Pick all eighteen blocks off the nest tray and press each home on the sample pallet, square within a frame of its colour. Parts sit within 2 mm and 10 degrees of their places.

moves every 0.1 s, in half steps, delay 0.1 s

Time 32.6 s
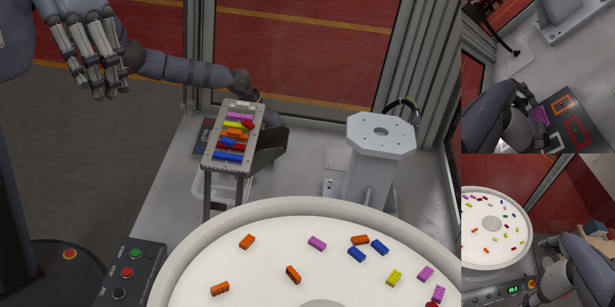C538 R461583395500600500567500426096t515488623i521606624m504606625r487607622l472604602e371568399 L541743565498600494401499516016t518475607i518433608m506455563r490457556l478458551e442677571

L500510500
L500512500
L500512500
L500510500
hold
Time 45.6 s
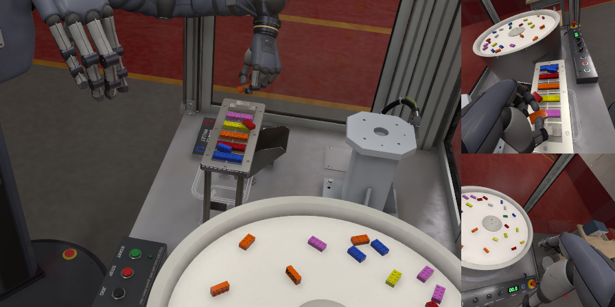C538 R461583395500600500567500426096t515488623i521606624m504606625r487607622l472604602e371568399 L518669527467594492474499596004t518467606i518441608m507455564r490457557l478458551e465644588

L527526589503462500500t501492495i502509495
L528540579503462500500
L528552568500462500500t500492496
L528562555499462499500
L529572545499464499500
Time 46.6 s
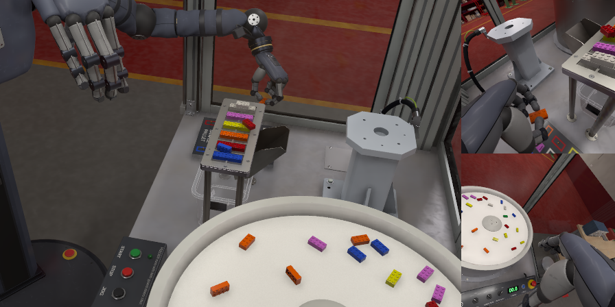C538 R461583395500600500567500426096t515488623i521606624m504606625r487607622l472604602e371568399 L534701555479593470418500557004t518467606i519441608m507455563r490457556l478458551e448660589

L520604496495462503500
L516600491495464503500
L512590489495464503500
L508570491493468505500
L503550494495476503500
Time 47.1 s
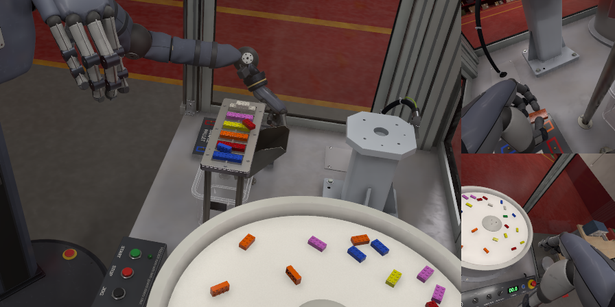C538 R461583395500600500567500426096t515488623i521606624m504606625r487607622l472604602e371568399 L539727553488590459403499526004t518467606i519441608m507455563r490457556l478458551e445670580

L500542497499488501500t500493496
L500532497t500496497i500506497r500500499
L501516499t500497498i500505498
Lm500500501r500500501
L500500500l500500501
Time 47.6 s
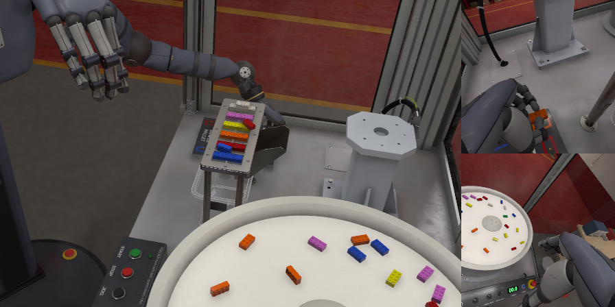C538 R461583395500600500567500426096t515488623i521606624m504606625r487607622l472604602e371568399 L540735553490589457402498518004t518467606i518441609m507455563r490457556l478458551e445673575

Li501505497
L499506501497500497500
L497522500493498493500
L497534500491496492500
L497536500494498495500
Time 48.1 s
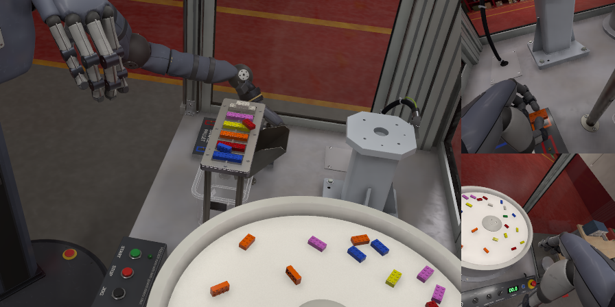C538 R461583395500600500567500426096t515488623i521606624m504606625r487607622l472604602e371568399 L540738553493588454402501518004t518467606i518441609m507455564r490457557l478458552e445674574

L500528500
L500520500
L500512500
L499508501
L500508500
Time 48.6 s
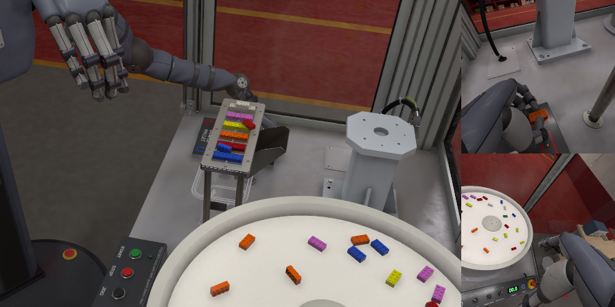C538 R461583395500600500567500426096t515488623i521606624m504606625r487607622l472604602e371568399 L540743553494587452402503517004t518467606i518441608m507455564r490457557l478458552e446675570

L500510500t500496498i501506497
L500510500t500495497i502507496r500500499
L500510500t500494497i502508496m500500499l501500499
L500508500t499493496
L499508499t499492496i501509496
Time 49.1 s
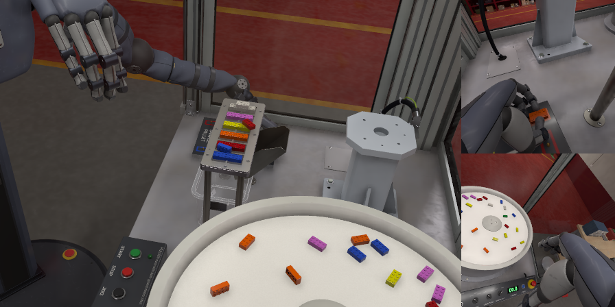C538 R460583395500600500567500426096t515488623i521606624m504606625r487607622l472604602e371568399 L540745553495588452402503517004t519467606i519441608m507455563r490457557l478458551e447675569

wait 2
Lt499495498i500506498
L500504500t500499500i500501500
Lt500501500i500499500
L500502500t500503501i500497500
L499500499t500504500i500496500
L499498499t500504501i500496500
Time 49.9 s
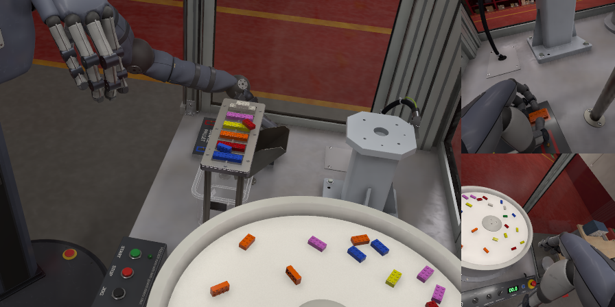C538 R461583395500600500567500426096t515488623i521606624m504606625r487607622l472604602e371568399 L540745553494588452402503517007t519469607i518439608m507455563r490457556l478458551e447675569

L499490499t500501500i500497500m500501503r500501502l500501501
L500482500
L499482499500500503500t499500499m500501505r500500503l500501504
L497488497500498506500i499499500m500500506r500500504l500501503
Lt499500500m500500506r500501504l501502503
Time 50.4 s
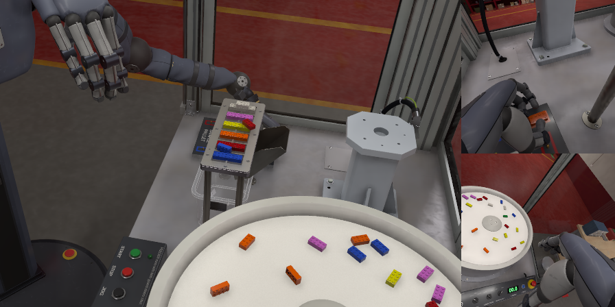C538 R461583395500600500567500426096t515488623i521606624m504606625r487607622l472604602e371568399 L539742553493588452401502517010t518471606i518435608m507457567r490458559l478459554e446675571

L500498500m499500505r500500503l501501504
L500498500r500500502l501501504
Lr500500502l500500503
Lt500496500i500505500m500500501r500501503l500500502
Lt500495500
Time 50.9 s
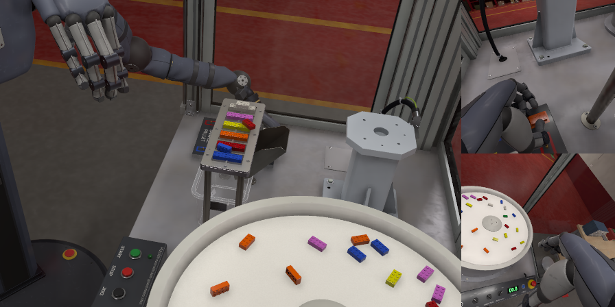C538 R461583395500600500567500426096t515488623i521606624m504606625r487607622l472604602e371568399 L539741553493588452401501516010t517471607i517434608m506457573r490459564l479461559e445675571

L501498499499502501500i501506500
Li501506500
L501500499500500500500t500499500
L499506501t500499500
L499508501t500497500
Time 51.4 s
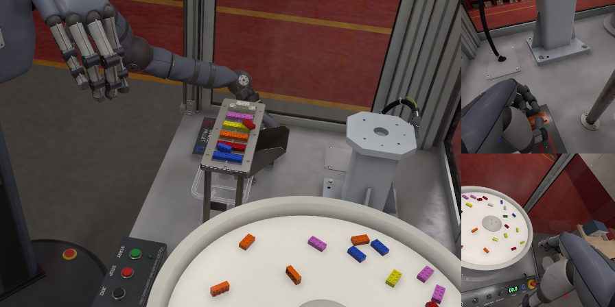C538 R461583395500600500567500426096t515488623i521606624m504606625r487607622l472604602e371568399 L539741552492587452401500517001t517466607i519443609m506457574r490459566l478461560e446674571

L500506500t500497500
L500508500t500500499i500503499
L500510500t501494496i502508495m500500498r500500498l501500498
L500510500t500499499i500502499m500499500r500501500l501500500
L500508500t501494497i501505497m500500498r500500498l500500498
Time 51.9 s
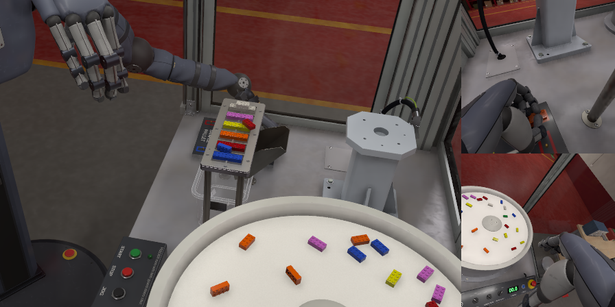C538 R461583395500600500567500426096t515488623i521606624m504606625r487607622l472604602e371568399 L539744552492587452401500517000t518461605i520448606m506457573r490459565l479461559e447675570

L499506499t500501502i499495502m500500501r500500501l500500501
L499508499i498495503
L499510499t499502503i499495503m500500502
Lt499502503i499496503
Lt498503503
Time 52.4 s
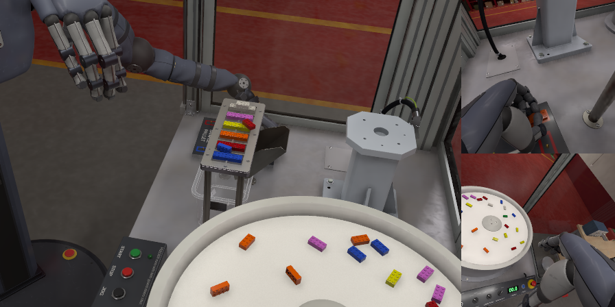C538 R460583395500600500567500426096t515488623i521606624m504606625r487607622l472604602e371568399 L540744553493587452401501517000t519461605i519445607m506457574r490460566l479461560e448674569

hold
Lt498503503
Lt498508503i498491502
L497504497t497516503i496483502
L497496497t497519504i497483501
L496480499t498517503i499494499
L497460500t500504500i500503499
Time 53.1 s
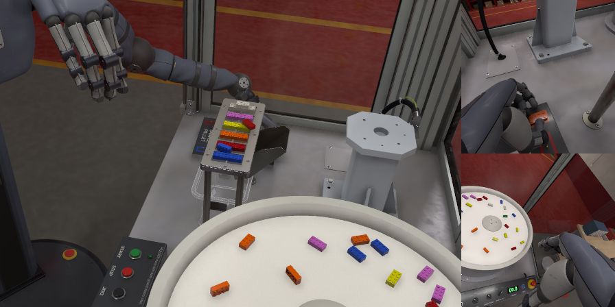C538 R461583395500600500567500426096t515488623i521606624m504606625r487607622l472604602e371568399 L540744552492587452401500517016t516474608i517430609m506457574r490460566l479461560e447675570

L495438506503496503500t502496498i501505499
L492422506503490505500t501493498
L488410508503488505500
L484406509502488507500
L482402508503488508500
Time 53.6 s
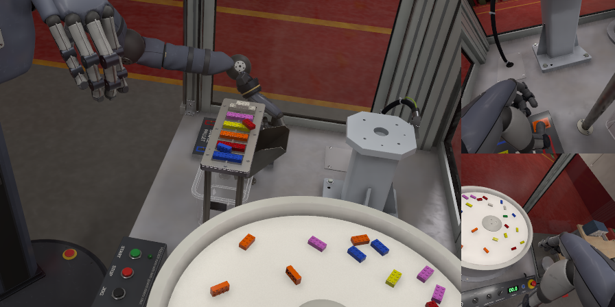C538 R461583395500600500567500426096t515488623i521606624m504606625r487607622l472604602e371568399 L538727554492588454401497511015t517474607i517432608m506457574r490460566l479461560e439672579

L483402504505486510500
L482402500505484510500
L481402494502484510500
L481404488503484508500
L479406481506484508500
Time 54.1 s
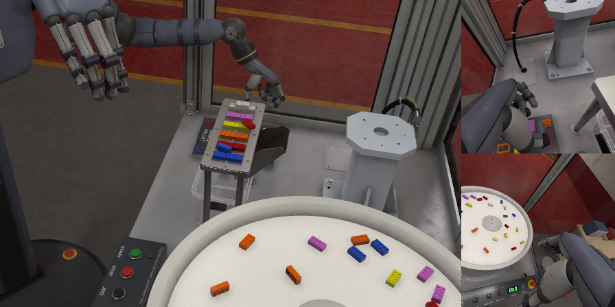C538 R461583395500600500567500426096t515488623i521606624m504606625r487607622l472604602e371568399 L533700555492589456401489497014t517473607i517433608m506457574r490460566l479461560e434666589

L479406470506482505500
L479410460506480505500
L479418449507478504500
L480426436507478501500
L480438423508476500500
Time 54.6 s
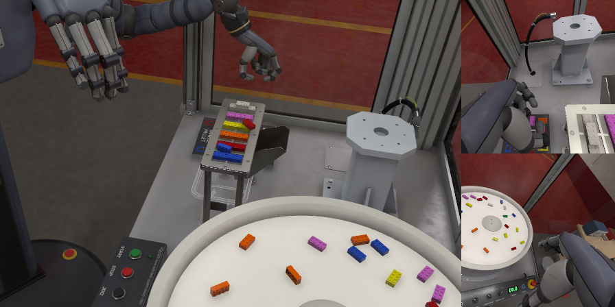C538 R461583395500600500567500426096t515488623i521606624m504606625r487607622l472604602e371568399 L527676546495592460403486478014t517473607i517433608m506457574r490460566l479461560e439662592

L483448415508476497500
L484464407508476494500
L486478402508476494500
L489492401507476493500e583460467
L489504407505478491500e580464456
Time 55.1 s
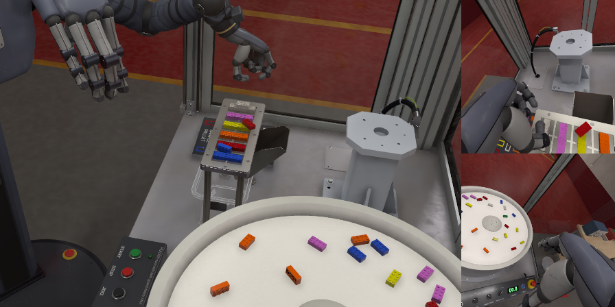C538 R461583395500600500567500426096t515488623i521606624m504606625r487607622l472604602e371568399 L523665523507594468410492456014t517473607i517433608m506457574r490460566l479461560e456655587

L492518423504478493500e561486447
L493532442504478496500
L495538466
L498538487500496500500
L499524501
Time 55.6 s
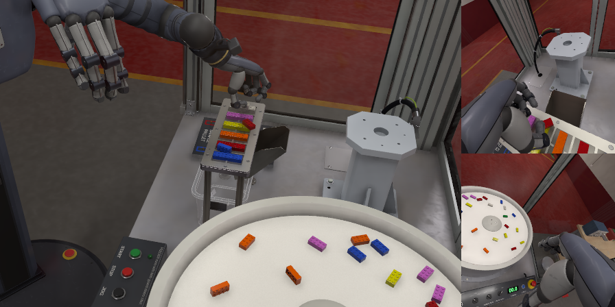C538 R461583395500600500567500426096t515488623i521606624m504606625r487607622l472604602e371568399 L521670506518595475420500440014t517473607i517433608m506457574r490460566l479461560e470653575

L499510501
hold
hold
L499520499
L500538500501500499500
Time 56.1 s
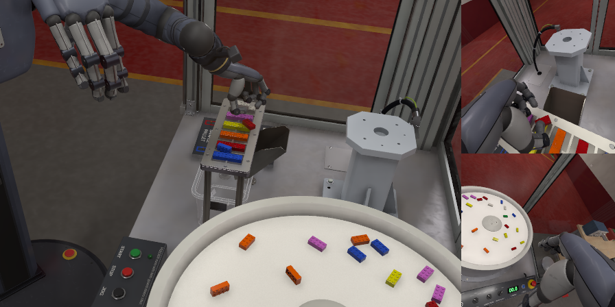C538 R461583395500600500567500426096t515488623i521606624m504606625r487607622l472604602e371568399 L521673506518595475420499440014t517473607i517433608m506457574r490460566l479461560e468654575

L500542500
L500532500
L497526500e495502506
L500518500
L500508500
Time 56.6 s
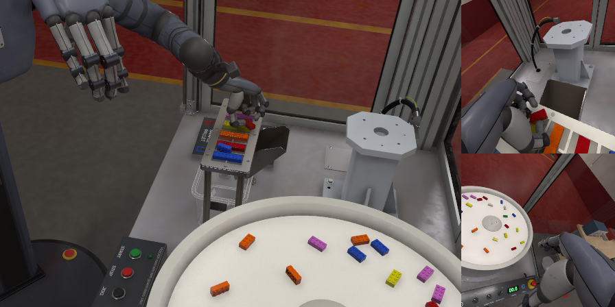C538 R461583395500600500567500426096t515488623i521606624m504606625r487607622l472604602e371568399 L521682506519595475420500440014t517473607i517433608m506457574r490460566l479461560e465657576

hold
hold
hold
Lt501498500i501505500
hold
Lt500498500i500505500
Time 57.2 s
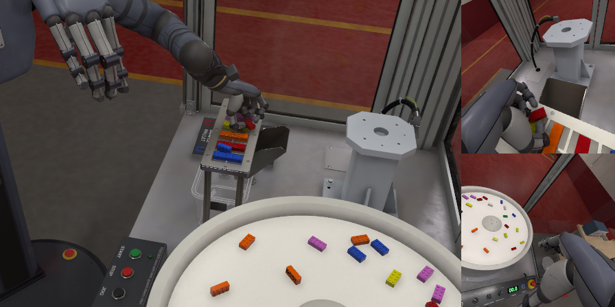C538 R461583395500600500567500426096t515488623i521606624m504606625r487607622l472604602e371568399 L521683506519595475420500440012t517473607i518434608m506457574r490460566l479461560e465657576

Lt500497500i500505500
Li500505500
L500500500t500497500i500505500
Lt500497500i500503500
Lt500498498i500502498m500500499
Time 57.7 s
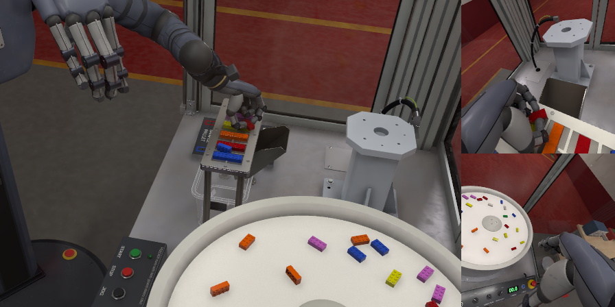C538 R461583395500600500567500426096t515488623i521606624m504606625r487607622l472604602e371568399 L521683506519595475420500440005t517469607i518441608m506457574r490460566l479461560e465657576

Lt501495497i501505497m500500497r500500497l500500498
Lt501493496i502508495l501500497
Lm500500497r500500497
Lt500492496i501510495m500500497r500500497l501499497
Li501510495m500500497
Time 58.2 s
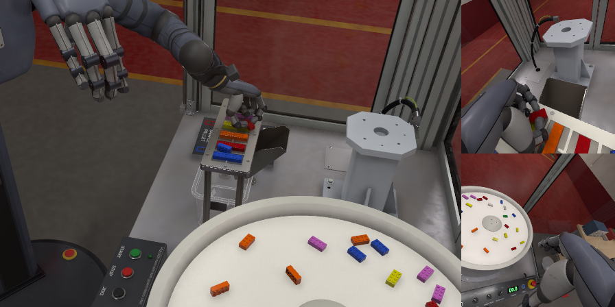C538 R461583395500600500567500426096t515488623i521606624m504606625r487607622l472604602e371568399 L521683506519595475420500440004t518468606i519441608m506457571r490460562l479461557e465657576

Lm500500497r500500497l500500498
Lm500500497r500500497l500500498
hold
Lm500500497r500499498l500499498
hold
L500498500
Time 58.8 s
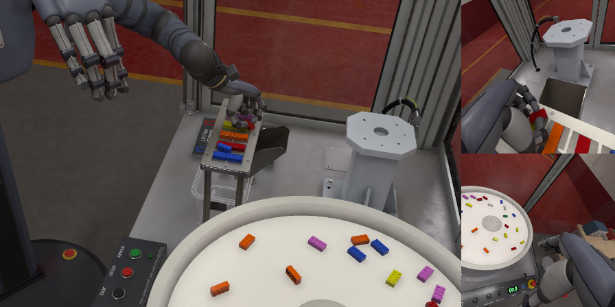C538 R461583395500600500567500426096t515488623i521606624m504606625r487607622l472604602e371568399 L521683506519595475420500440004t518468607i518441608m506456566r490460558l479460553e465657576

L500492500m500499498r500499499l500499499
L500480500
L500470500
L500464500r499499499l500499499
L500462500
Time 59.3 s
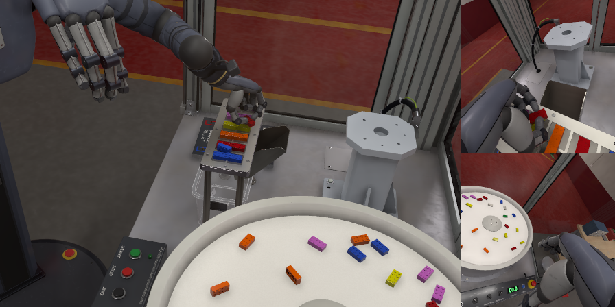C538 R461583395500600500567500426096t515488623i521606624m504606625r487607622l472604602e371568399 L521680506519595475420500440004t518468607i518441608m506455563r490458557l478459552e466656576

L500470500
hold
hold
L500500500
hold
L499498510500496500500
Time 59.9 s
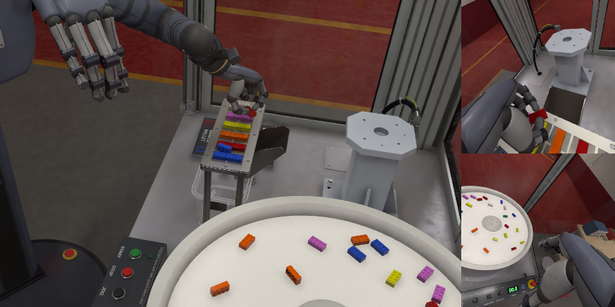C538 R461583395500600500567500426096t515488623i521606624m504606625r487607622l472604602e371568399 L521674506519595475420500440004t518468607i518441608m506455563r490457556l478458551e468655575

L497496530500492500500
L497496557500488500500
L494498581501486499500
L491502597501484499500
L490504601501484499500e434500559
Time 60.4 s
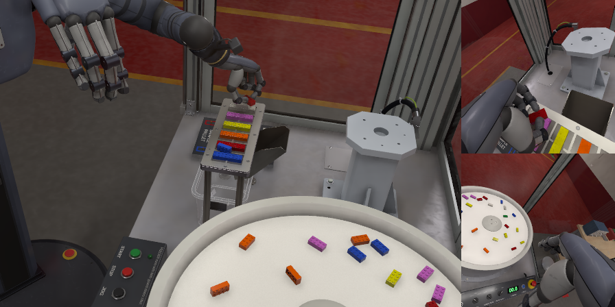C538 R461583395500600500567500426096t515488623i521606624m504606625r487607622l472604602e371568399 L521673519522595477426501433004t518468607i518441608m506455563r490457556l478458551e463653582

L490510598501486499500e425506551
L487514596501486499500e419512543
L484520596501484499500e414516536
L481524596501484499500e414514530
L481530593501484499500e415512523
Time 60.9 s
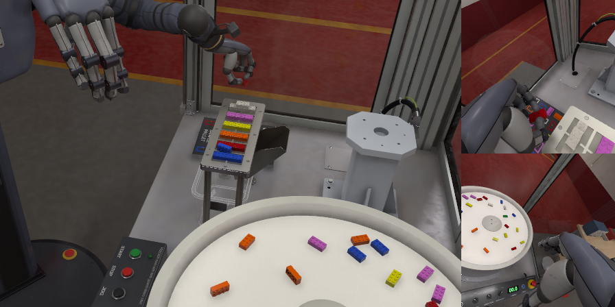C538 R461583395500600500567500426096t515488623i521606624m504606625r487607622l472604602e371568399 L518677546525595480436501423004t518468607i518441608m506455563r490457556l478458551e443656595

L479536592501482499500e417510517
L478542588500482500500e421508513
L476548583500482500500e425506508
L476554578500482500500e431506502
L474560574500482500500e438506498
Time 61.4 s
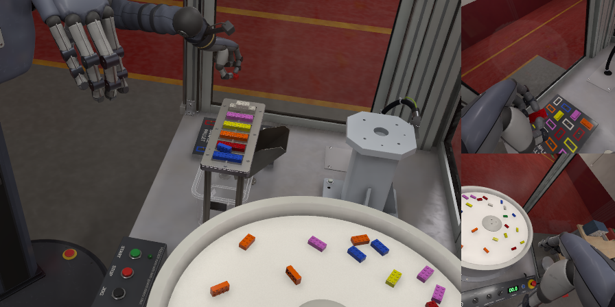C538 R461583395500600500567500426096t515488623i521606624m504606625r487607622l472604602e371568399 L512688570528595484449501414004t518468607i518441608m506455563r490457556l478458551e421658600

L473566569500480500500e444510493
L472572564500480500500e451512488
L473578557501480501500e460516485
L473582551501480501500e468520479
L473584543500478500500e475526474
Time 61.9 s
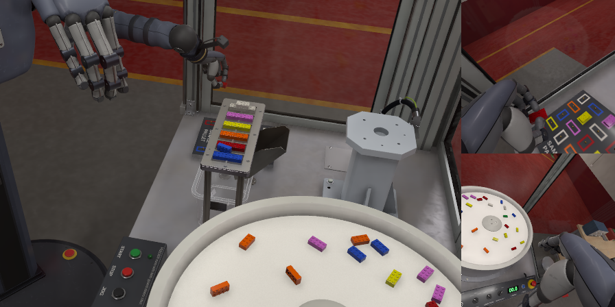C538 R461583395500600500567500426096t515488623i521606624m504606625r487607622l472604602e371568399 L505707587530595490465501406004t518468607i518441608m506455563r490457556l478458551e407661598

L475588534500478500500e481528470
L480586525500478500500e493532466
L485578516500480500500e500532467
L490564508500486500500
L496548502500492500500
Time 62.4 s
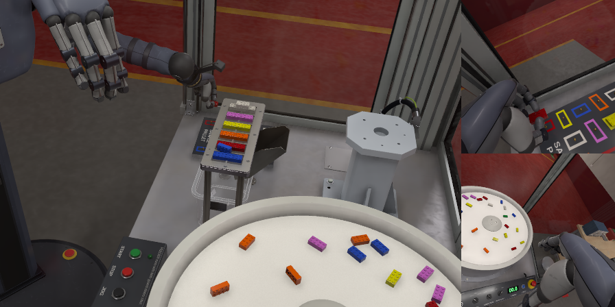C538 R461583395500600500567500426096t515488623i521606624m504606625r487607622l472604602e371568399 L500729595531595495483500401004t518468607i518441608m506455563r490457556l478458551e403668590

L497530500
L499512501
hold
hold
L500516500500502497500
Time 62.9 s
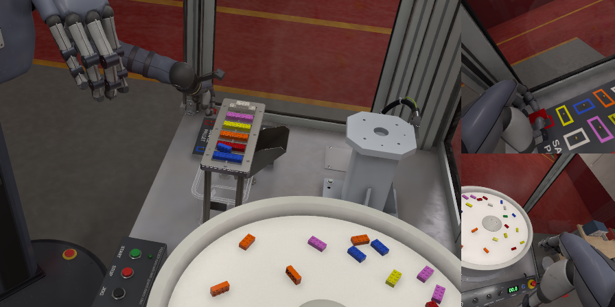C538 R461583395500600500567500426096t515488623i521606624m504606625r487607622l472604602e371568399 L500735595531595496485500401004t518468607i518441608m506455563r490457556l478458551e403671587

L500534500
L500538500
L500532500e505506494
L500522500e503502497
L500514500e503502497
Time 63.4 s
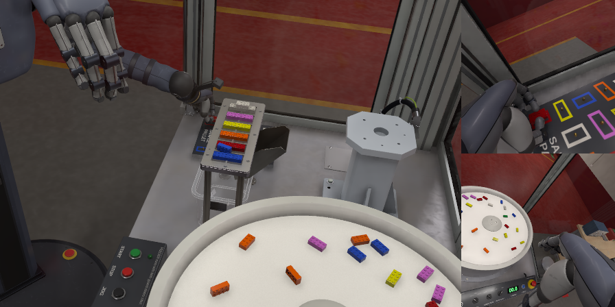C538 R461583395500600500567500426096t515488623i521606624m504606625r487607622l472604602e371568399 L500742595532594495484500401004t518468607i518441608m506455563r490457556l478458551e404673585

L500510500
L500508500
L500508500
L499510499
L499510499500500500500
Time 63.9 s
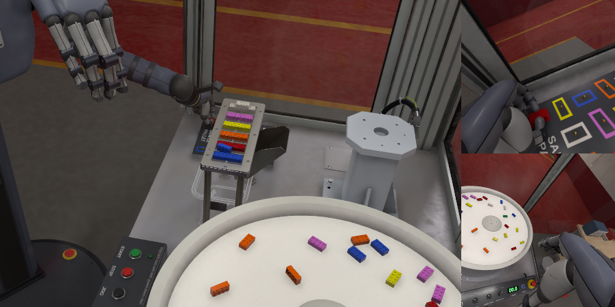C538 R460583395500600500567500426096t515488623i521606624m504606625r487607622l472604602e371568399 L500744595533594495484501401004t518468607i518441608m506455563r490457556l478458551e405673584

L500512500
hold
hold
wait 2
L500504500t499496498i501506497
L500502500t500499500i500501500
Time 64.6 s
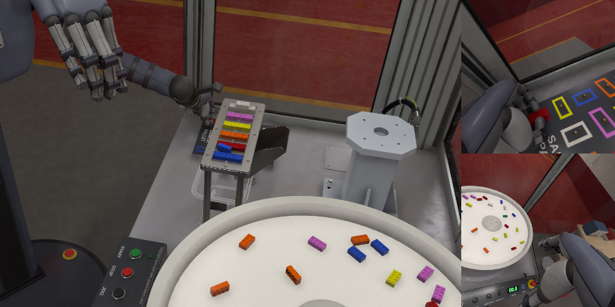C538 R460583395500600500567500426096t515488623i521606624m504606625r487607622l472604602e371568399 L500745595533594495484501401004t518467607i518441608m506455563r490457556l478458551e405674584

L500500500t500502500i500499500
L500498500t500503500i500497500
Lt500505501i499496499
L500496500t500503500i499496500
L500488500t500501500i500496500m500501505r500502503l500500502
L499482499i500498500m500501506r500502506l501502505
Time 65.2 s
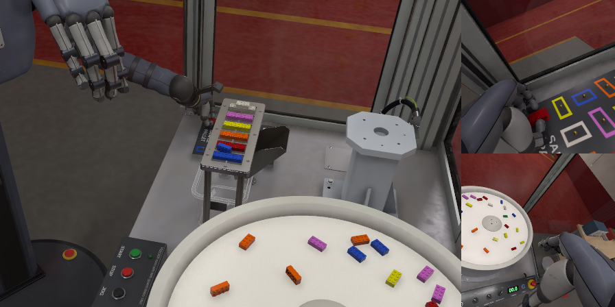C538 R461583395500600500567500426096t515488623i521606624m504606625r487607622l472604602e371568399 L500745595533594495484501401011t518472607i518437608m506455563r490457556l478458551e404674584

L499484499m500500507r500502506l501504505
L499490499m500500506r500500502l501502505
L499494499m500500505r500500502l500500503
Lr500500502l500500503
Lr500501503
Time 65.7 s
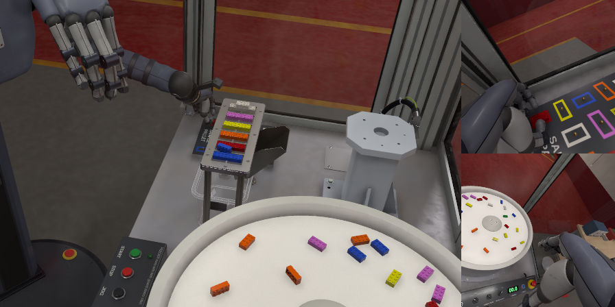C538 R461583395500600500567500426096t515488623i521606624m504606625r487607622l472604602e371568399 L500741595533594495484501401011t518472607i518435608m506457573r490460562l478461557e403673585

Lm500500501r500500502
Lt499495500i500504500r500500502
L500502500499500499500t500495500i501505500
Li501505500
Lt500498500i500505500
L500502500i500505500
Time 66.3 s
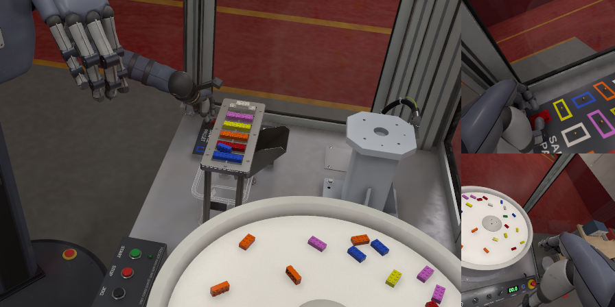C538 R461583395500600500567500426096t515488623i521606624m504606625r487607622l472604602e371568399 L500742595533594495484500401004t518467607i518439608m506457574r490460566l478461559e403673584

L500504500t500498500
L500506500t500497500
L500508500t500497500
L499510499t500499499i500502499
L499510499t501494496i502508496m500500498r500499498l501499498
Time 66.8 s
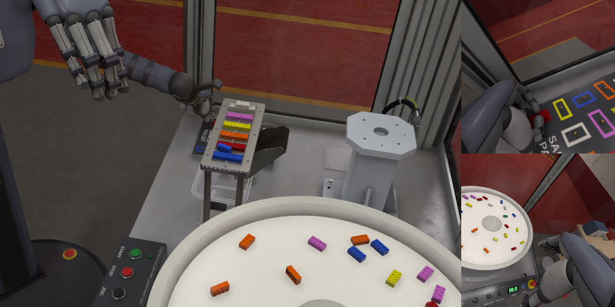C538 R461583395500600500567500426096t515488623i521606624m504606625r487607622l472604602e371568399 L500743595533594495484500401000t517464607i519444608m506457574r490460566l478461559e403673584

L500508500t500499499i500502499m499500500r500499500l501500500
L500508500t501495498i501504498m500500498r500500498l501500499
L500508500t500494497i500503498m500500497r500500497l500500497
L499512501499500501500t500495498i500502499l501500497
Lt500498500i500501501m500500497r500500497l501500497
